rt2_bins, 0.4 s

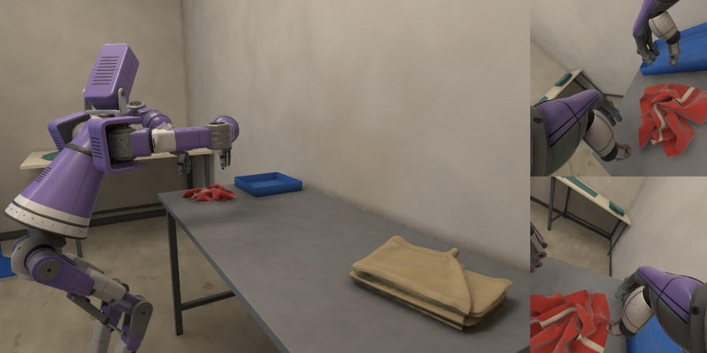R 619 -45 952, 0 1 -100, 67 74 1, 45, tips 15 17 124, 21 77 125, 4 77 125, -12 77 122. L 458 47 932, 3 2 -100, -85 -53 -4, 45, tips 15 -17 124, 21 -77 125, 4 -77 125, -12 -77 122. Base. Camera -459 -1336 1273, 71 67 -22, 68 -73 -1

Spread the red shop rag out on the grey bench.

0 147 157 110 126 130 154 135 128 128 128 128 128 128 128 128 128 128 128 128 133 132 112 128 131 141 135 128 128 128 128 128 128 128 128 128 128 128 128 128 128 128
